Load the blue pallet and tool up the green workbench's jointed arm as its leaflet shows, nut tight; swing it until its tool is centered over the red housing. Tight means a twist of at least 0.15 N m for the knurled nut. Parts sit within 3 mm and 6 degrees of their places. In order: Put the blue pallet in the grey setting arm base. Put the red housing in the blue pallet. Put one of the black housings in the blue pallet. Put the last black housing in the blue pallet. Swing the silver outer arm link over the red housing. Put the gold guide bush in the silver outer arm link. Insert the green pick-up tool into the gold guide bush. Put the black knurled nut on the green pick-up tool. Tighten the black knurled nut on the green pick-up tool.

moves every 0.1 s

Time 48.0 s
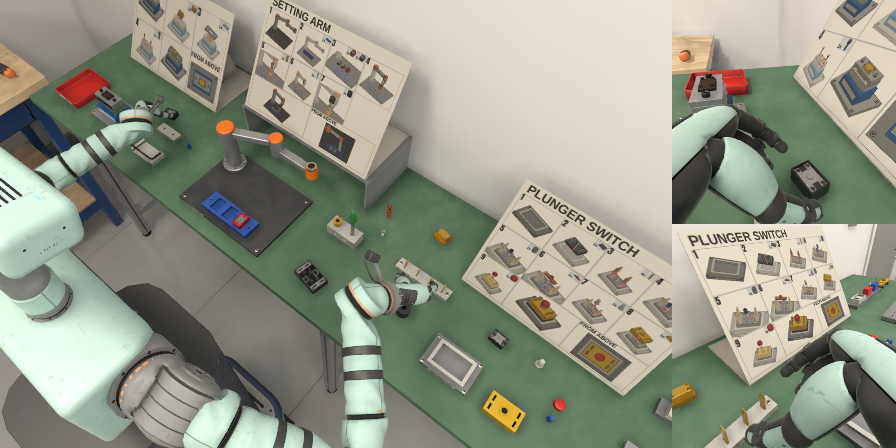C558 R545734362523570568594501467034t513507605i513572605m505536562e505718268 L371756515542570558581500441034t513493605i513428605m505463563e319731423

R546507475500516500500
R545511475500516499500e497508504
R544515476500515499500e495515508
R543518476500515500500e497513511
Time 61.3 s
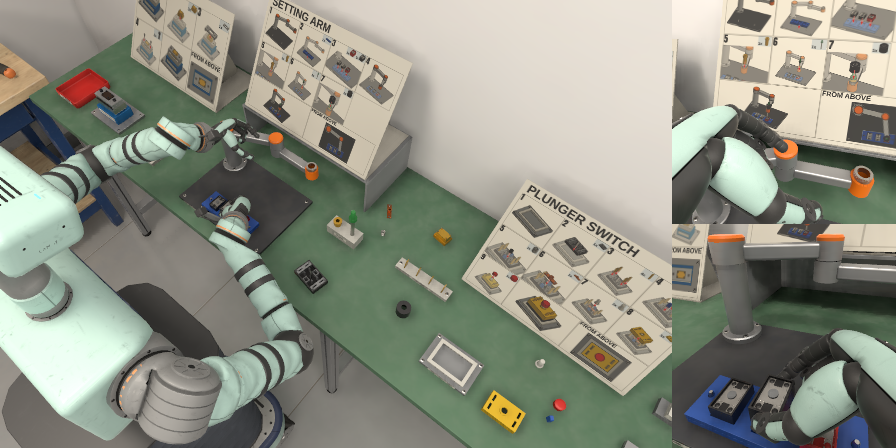C558 R430759429445570545563500577021t513516604i513561605m505537553e476744327 L451714443570571493490500400035t512493605i513428606m505464562e355722435

R499505498
R500504499
R500502499 L500498498
R500501499
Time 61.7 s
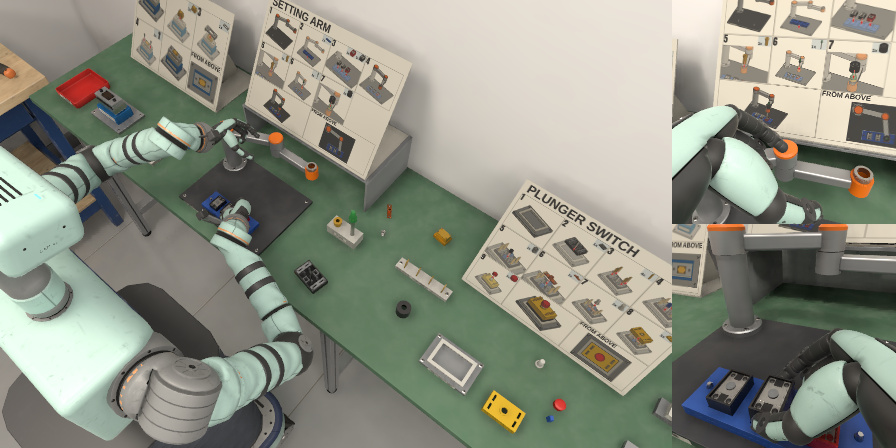C558 R429762429445570545563500578021t513516604i513561605m505537553e475744327 L451714442570571493490500400035t512493605i513428606m505464562e356722435

R500501499
R500502499
R500503499
R500503498
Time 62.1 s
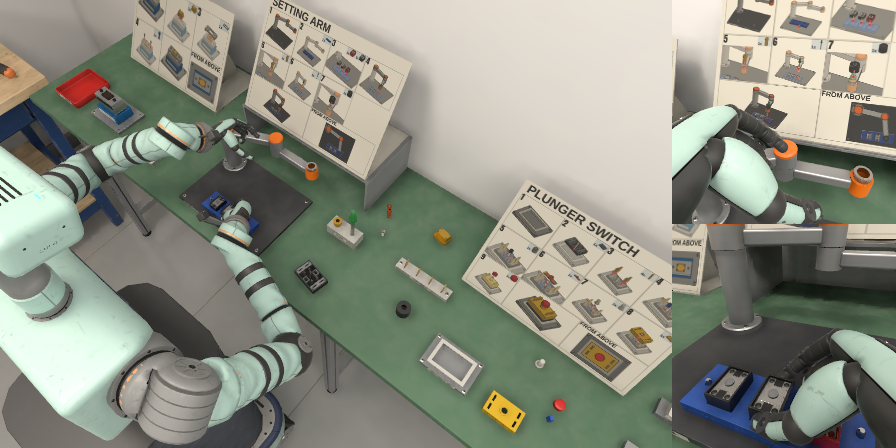C558 R429763429445570545563500578021t513516604i513561605m505537553e475745327 L451714442570571493490500400035t512493605i513428606m505464562e356722435

hold
hold
hold
Lt500502500i500498500m500500504
Lt500507500i502492500m499495519
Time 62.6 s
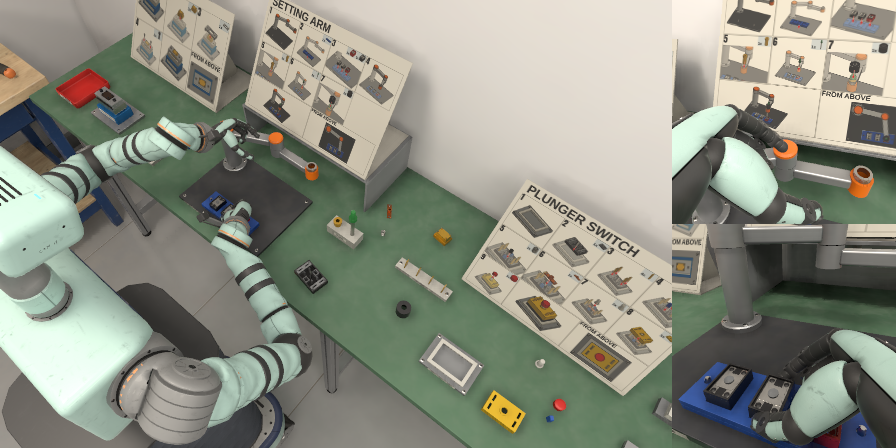C558 R429764429445570545563500578021t514516604i513561605m505537553e475745326 L451714442570571493490500400036t512494605i513427606m505464564e356722435

Lt500513500i505487499m499476537
Lt500515499i505486499m500456538
Li505490498m501455524
Li503495499m502466507
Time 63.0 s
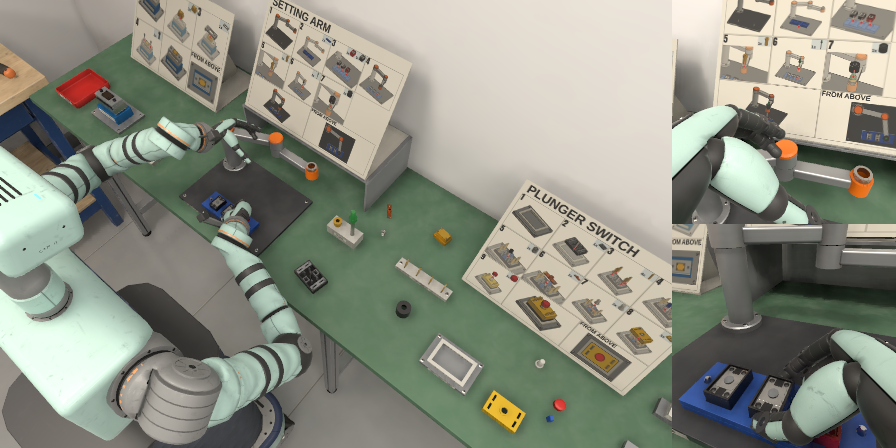C558 R429764429445570545563500578021t514516604i513561605m505537553e475745326 L451714442570571493490500400079t512509604i519412604m505422606e356722435

Lm501483500
hold
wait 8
Rt500510498i501489497 Lt500494501i500506501m500503500
Rt500504500i500496500 Lt500488501i500511501m500509500
